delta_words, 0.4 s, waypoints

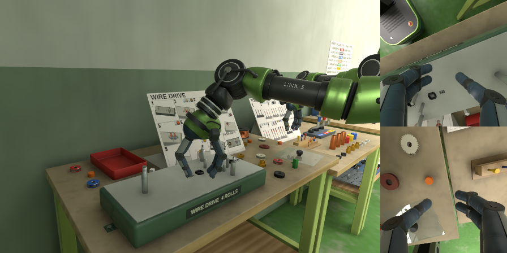R 504 270 1129, 0 100 0, 84 0 55, 41, tips 0 -30 146, 12 28 146, -12 28 146. L 32 248 546, 0 100 0, -98 0 -21, 41, tips 0 30 145, 12 -28 147, -12 -28 147. Base. Camera 360, 1 24 97, 100 -3 0

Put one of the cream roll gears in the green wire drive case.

R left 5 down 1 away 1 tipaway 0 open 1t500501500i500500500m500500500 L left 6 down 3 away 1 tipaway 0 open 1t500500500i500499500m500499500 B572551465
